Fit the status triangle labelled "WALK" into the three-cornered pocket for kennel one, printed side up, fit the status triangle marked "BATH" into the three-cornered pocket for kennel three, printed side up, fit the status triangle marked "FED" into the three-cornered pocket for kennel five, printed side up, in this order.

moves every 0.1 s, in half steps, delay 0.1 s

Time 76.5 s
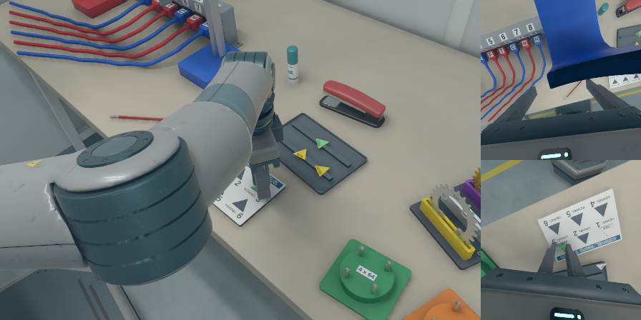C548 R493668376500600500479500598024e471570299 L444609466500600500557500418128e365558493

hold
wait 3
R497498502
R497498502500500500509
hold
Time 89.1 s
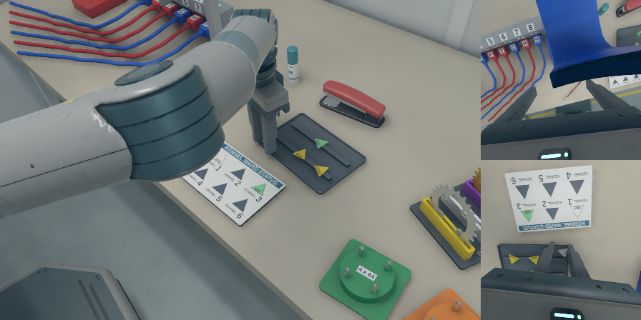C548 R496668405500600500451500587034e473573327 L444609466500600500557500418128e364558493

R495498506
R495498506
R496494505e497496517
R501490504
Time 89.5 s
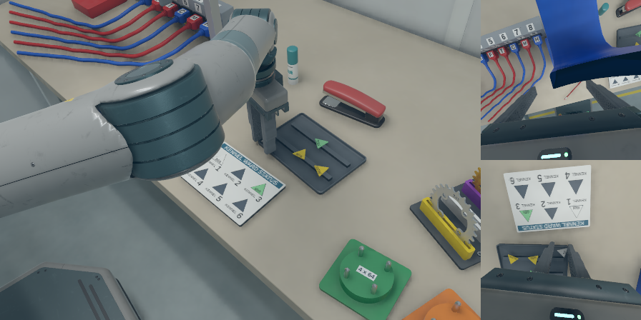C548 R496668406500600500451500587034e473573328 L444609466500600500557500418128e364558493

R506488505500498500500
R509488508
R510490507500498500500
R510492507
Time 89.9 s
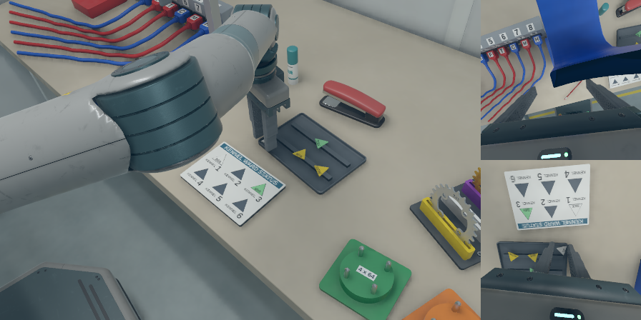C548 R497667407500600500450500587034e472572329 L444609466500600500557500418128e364558493

R506494505499498498500
R504496505
hold
hold
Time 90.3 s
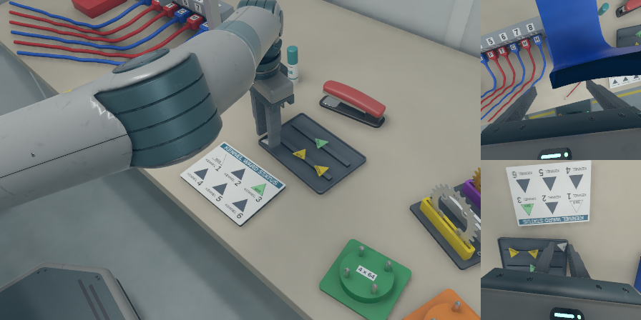C548 R499666408500600500449500586034e472572331 L444609466500600500557500418128e364558493

hold
R500498500500500500466
hold
R501500502
R501502502
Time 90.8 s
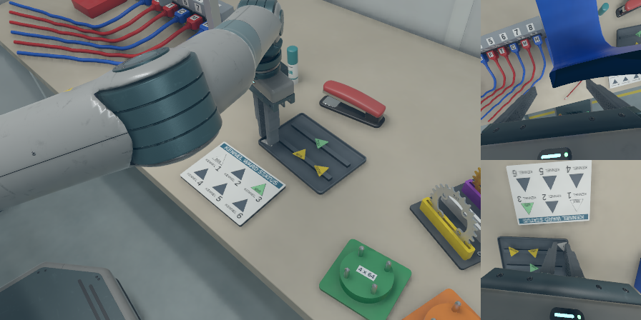C548 R499666408500600500449500586000e472572331 L444609466500600500557500418128e364558493

R500508500
R497512500
R497516500
R497516500
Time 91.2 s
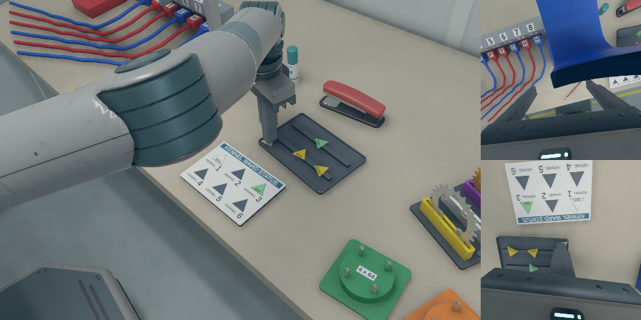C548 R499668408500600500449500586000e472574332 L444609466500600500557500418128e364558493

R497512500
R497508500
hold
hold
